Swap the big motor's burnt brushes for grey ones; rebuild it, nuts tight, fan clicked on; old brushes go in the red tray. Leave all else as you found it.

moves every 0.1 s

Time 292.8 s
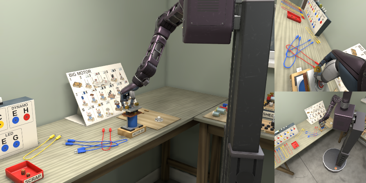C515 R487612601500600500400500509007t512525604i513553606m505537558r492533552l483533547e536517634

R501500499500533500500t503514496m500500497r500500498
R501500499500533500500r500500498l500500498e491512491
R502500499500531500500t506514496m500500498r500500498l500501498
R502499499501520500500
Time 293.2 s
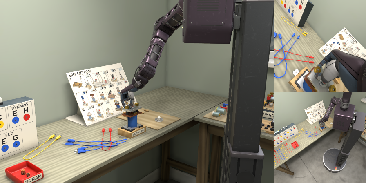C515 R487612601500600499414500551007t510525604i513552605m506537555r492533549l482533544e533522631

R502499499501509500500
Rt507514495m500501499r500501499l500501499
R501500499
hold
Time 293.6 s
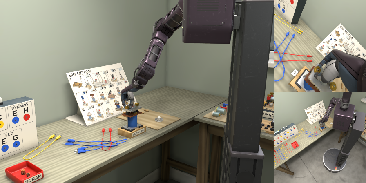C515 R487612601500600500418500558007t511525604i513552605m506538553r492534548l482534543e532523630

R501499498t503507498i501493498
Rt499500500i500499500m500499500r500499500
Rt500498500i500502500
R501499499t500496500i500503499
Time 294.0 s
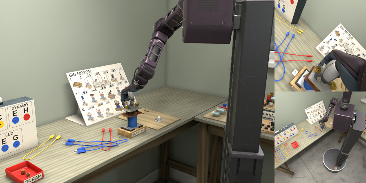C515 R487612600500600500418500558010t511524604i513555606m506537553r492533548l482535543e532523630

Rt500495500i500503499
Rt500497500
hold
Rt501500500i500502500m500500504r500500502l500499503
R499499499m500500505r500501504
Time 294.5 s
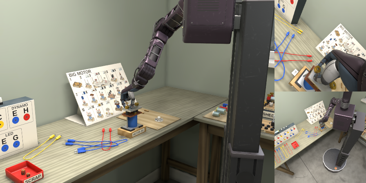C515 R487612601500600500418500558014t511520604i513557605m506537553r492533548l482534543e532523630

R500498499t502500501m500500505r500500504l500499505
R500494499m500500505
R500488499r499501503l500499503
R503482503r499501503l500500501
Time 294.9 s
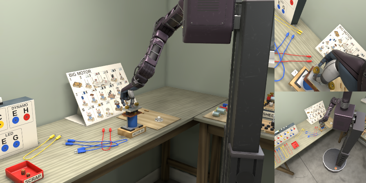C515 R487609601500600500419500558015t512520605i513559605m506536561r492533553l482533549e533522631

R509478508500501500500m500500501l500500501
R518480519500503500500
R527486530500505500500e530478517
R535494538500507500500e536479516
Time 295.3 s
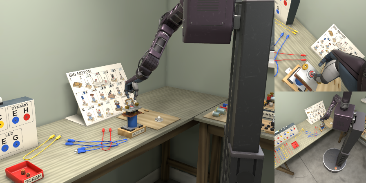C515 R494602608500600500421500561015t513520605i513559605m506536562r491534555l482533550e541514637

R538501541500507500500e537481513
R538509542500507500500
R537514541500507500500
R536519540500507500500
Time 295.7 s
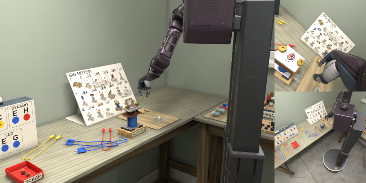C515 R509605626499600500427500569015t513520605i513559605m506536562r491534555l482533550e555508641

R534524539500506499500
R531530536501506499500
R528536532501505500500
R523541525500504500500
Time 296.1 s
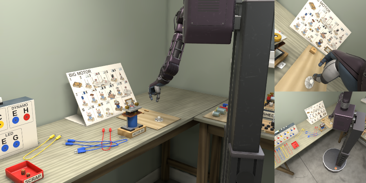C515 R521615639500600500433500574015t513520605i513559605m506536562r491534555l482533550e558511640

R517544519500503500500
R511540512501503500500e495534486
R506531505e499530487
R503519501e501519491
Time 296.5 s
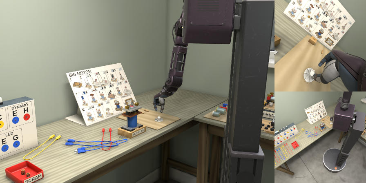C515 R528633647500600500436500577015t513520605i513559605m506536562r491534555l482533550e556524635

R500509499e501509495
hold
R499499499500500500500
hold
R500500500
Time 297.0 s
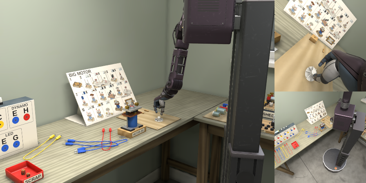C515 R529635647500600500436500577015t513520605i513559605m506536562r491534555l482533550e557527634

R500505500500501500500
R500510500
R500513499500501500500
R500512499t500506500i500497501e502513492
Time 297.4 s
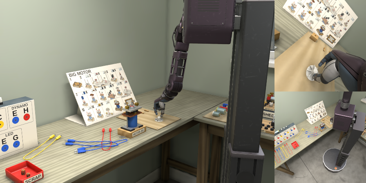C515 R529639647500600500437500578015t513520605i513559605m506536562r491534555l482533550e556530632

R499509500e504511493
R500507499t500506500i500495500e503508495
Rt500505500i500493500e501505497
R500501499t500505500i500494500
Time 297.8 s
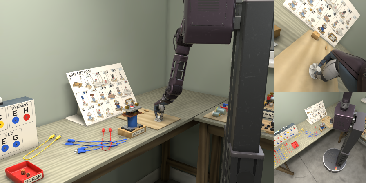C515 R529642647500600500437500578007t513526605i513555606m506536562r491534555l482533550e557533630

Rt500502500i500497500
Rt501512496i502488496
Rt502522490i504478490m500500498r500500498l501500498
Rt504530485i506472485m500500497
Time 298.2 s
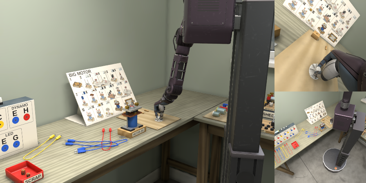C515 R529642647500600500437500578003t513528605i514551606m506536561r491534554l482533549e557534629

Rr500500498
R499497499i503472486m500500497r500500498l501500498
R499492499t504522491i503479491r500500498
R499485499t504514495i502487495m500500497r500500498l500500498e507488508
